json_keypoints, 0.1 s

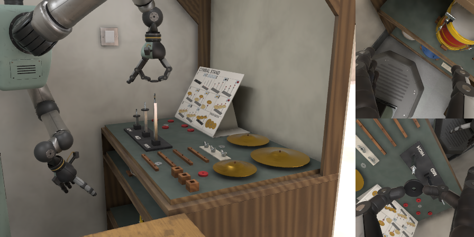R 479 -225 1080, -1 0 -100, -77 64 0, 27, tips 0 -25 129, 23 91 138, 0 20 130, -23 92 138. L 208 -81 650, 53 15 -83, 37 -93 6, 126, tips 0 76 145, 23 -74 147, 0 -74 147, -23 -74 147. Base. Camera -152 -1368 1254, 53 82 -24, 84 -54 -1
{"right": {"points": [479.5, -224.8, 1199.9, 496.9, -240.1, 1079.9, 460.8, -210.1, 1080.0], "thumb": [0.0, -24.5, 129.0], "index": [23.0, 91.3, 138.5], "middle": [0.0, 20.2, 130.4], "ring": [-23.0, 91.9, 138.0]}, "left": {"points": [143.7, -99.2, 749.7, 234.5, -148.6, 654.7, 181.1, -13.0, 645.3], "thumb": [0.0, 75.7, 144.9], "index": [23.0, -74.0, 146.6], "middle": [0.0, -74.0, 146.6], "ring": [-23.0, -74.0, 146.6]}, "base": [0.0, 0.0, 0.000]}

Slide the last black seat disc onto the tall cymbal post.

{"right": {"points": [474.3, -228.9, 1189.1, 486.2, -239.6, 1069.0, 461.2, -218.9, 1069.1], "thumb": [0.0, -21.1, 127.6], "index": [23.0, 91.2, 138.7], "middle": [0.0, 15.8, 128.6], "ring": [-23.0, 91.8, 138.5]}, "left": {"points": [143.3, -99.2, 749.8, 234.2, -148.7, 654.8, 180.7, -13.0, 645.3]}, "base": [0.0, -0.1, 0.000]}
